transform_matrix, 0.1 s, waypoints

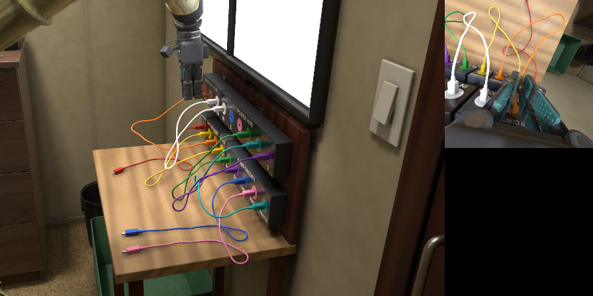R 759 -228 964, 7 -4 -100, 38 92 -1, 12. Camera -18 -1250 1366, 60 69 -41, 76 -65 4
matrix: -0.922 0.381 0.067 0.759 0.379 0.925 -0.036 -0.228 -0.075 -0.008 -0.997 0.964; gripper: 0.012

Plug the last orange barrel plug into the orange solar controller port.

matrix: -0.925 0.373 0.067 0.765 0.371 0.928 -0.036 -0.230 -0.076 -0.008 -0.997 0.965; gripper: 0.000
